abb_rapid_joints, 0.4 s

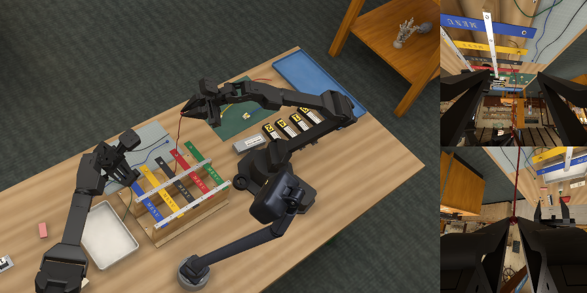R joints 44 -37 117 0 44 -11, 298 -239 1145, 60 58 -55, -76 64 -15, 11. L joints 55 23 65 27 64 -48, 318 -40 1035, -6 -62 -78, 99 -12 1, 66. Camera -257 546 2343, 27 -52 -81, -76 -63 15
T_ROB_R: MoveAbsJ [44.1,-37.3,116.9,0.0,43.6,-10.7], vmax, fine, tool0;
T_ROB_R: g_MoveTo 10.5;
T_ROB_L: MoveAbsJ [54.7,22.6,65.0,27.0,64.2,-47.9], vmax, fine, tool0;
T_ROB_L: g_MoveTo 66.0;

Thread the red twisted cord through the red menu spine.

T_ROB_R: MoveAbsJ [47.8,-36.4,118.3,-1.1,43.0,-9.6], vmax, fine, tool0;
T_ROB_R: g_MoveTo 7.8;
